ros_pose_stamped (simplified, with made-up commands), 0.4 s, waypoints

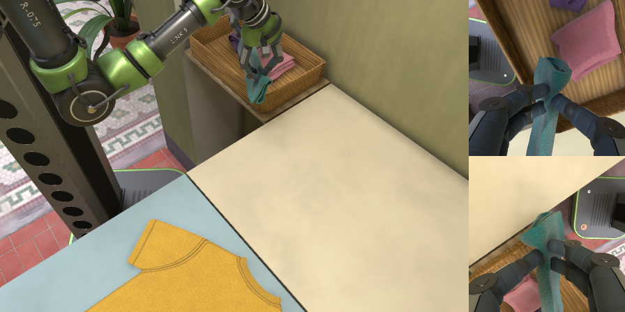R 458 -27 177, 0 0 -100, -99 -12 0, 4, tips 0 -13 144, 12 9 146, -12 8 145. L 438 138 175, 0 0 -100, 99 12 0, 2, tips 0 13 144, 12 -5 146, -12 -6 146. Base. Camera 371 -734 776, 2 61 -79, 100 -4 0
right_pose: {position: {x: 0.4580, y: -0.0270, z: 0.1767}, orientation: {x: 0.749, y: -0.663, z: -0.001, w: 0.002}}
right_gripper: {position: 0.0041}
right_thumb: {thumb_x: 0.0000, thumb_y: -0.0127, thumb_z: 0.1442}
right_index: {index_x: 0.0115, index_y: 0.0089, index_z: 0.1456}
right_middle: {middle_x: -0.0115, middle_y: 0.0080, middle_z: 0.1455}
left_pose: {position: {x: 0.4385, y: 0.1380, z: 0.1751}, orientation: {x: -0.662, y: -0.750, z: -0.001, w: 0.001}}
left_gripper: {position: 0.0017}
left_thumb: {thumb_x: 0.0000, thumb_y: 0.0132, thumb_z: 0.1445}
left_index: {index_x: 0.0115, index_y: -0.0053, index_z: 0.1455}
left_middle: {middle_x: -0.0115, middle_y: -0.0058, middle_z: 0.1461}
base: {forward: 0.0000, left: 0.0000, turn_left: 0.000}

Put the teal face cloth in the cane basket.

right_pose: {position: {x: 0.4436, y: 0.0900, z: 0.1635}, orientation: {x: 0.856, y: -0.516, z: 0.000, w: 0.018}}
right_gripper: {position: 0.0000}
right_thumb: {thumb_x: 0.0000, thumb_y: -0.0032, thumb_z: 0.1404}
right_index: {index_x: 0.0115, index_y: 0.0018, index_z: 0.1428}
right_middle: {middle_x: -0.0115, middle_y: 0.0009, middle_z: 0.1427}
left_pose: {position: {x: 0.3528, y: 0.2261, z: 0.1636}, orientation: {x: -0.474, y: -0.880, z: 0.017, w: 0.007}}
left_gripper: {position: 0.0000}
left_thumb: {thumb_x: 0.0000, thumb_y: 0.0014, thumb_z: 0.1399}
left_index: {index_x: 0.0115, index_y: 0.0018, index_z: 0.1422}
left_middle: {middle_x: -0.0115, middle_y: 0.0040, middle_z: 0.1419}
